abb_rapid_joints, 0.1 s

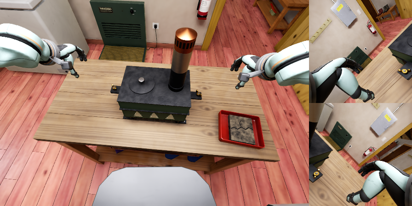R joints 73 92 -72 137 68 -75 105, 441 -279 236, 11 1 -99, 99 -10 10, 60, tips 13 3 104, 20 75 106, 5 75 105. L joints 83 87 -83 125 68 -59 87, 494 259 237, 10 -4 -99, -99 9 -11, 60, tips 12 -3 104, 20 -75 105, 5 -75 105. Torso joints 270. Base. Camera 116 -1 603, 52 -1 -85, -1 -100 0
T_ROB_R: MoveAbsJ [72.7,92.5,-72.4,137.1,67.8,-75.0,105.1], vmax, fine, tool0;
T_ROB_R: g_MoveTo 59.9;
T_ROB_R: Set_thumb [12.7,3.0,104.2];
T_ROB_R: Set_index [20.1,75.5,105.5];
T_ROB_R: Set_middle [5.5,75.5,105.2];
T_ROB_L: MoveAbsJ [83.4,86.6,-83.3,124.8,68.2,-59.2,86.6], vmax, fine, tool0;
T_ROB_L: g_MoveTo 60.0;
T_ROB_L: Set_thumb [12.3,-2.6,104.4];
T_ROB_L: Set_index [19.9,-75.2,105.0];
T_ROB_L: Set_middle [5.2,-75.2,105.2];
Set_torso [270.0];
Set_base [0.0,0.0,0.0];

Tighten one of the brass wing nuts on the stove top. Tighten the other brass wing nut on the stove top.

Stop;
